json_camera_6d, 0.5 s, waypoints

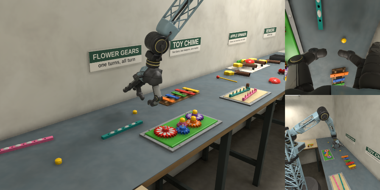R 15 30 1112, -16 89 44, -65 -43 63, 31, tips 0 -28 158, 30 121 160, 0 26 160, -30 121 160. Base. Camera 478, 0 -94 -33
{"arm": {"position": [0.015, 0.030, 1.112], "rotation": [-0.745, 0.185, -0.641, -0.648, -0.426, 0.631], "gripper": 0.031, "thumb": [0.000, -0.028, 0.158], "index": [0.030, 0.121, 0.160], "middle": [0.000, 0.026, 0.160], "ring": [-0.030, 0.121, 0.160]}, "base": [0.000, 0.000, 0.000]}

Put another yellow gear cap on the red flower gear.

{"arm": {"position": [-0.036, 0.060, 1.166], "rotation": [-0.749, 0.222, -0.625, -0.663, -0.284, 0.693], "gripper": 0.031, "thumb": [0.000, -0.028, 0.158], "index": [0.030, 0.124, 0.157], "middle": [0.000, 0.026, 0.160], "ring": [-0.030, 0.124, 0.157]}, "base": [0.000, 0.000, 0.000]}
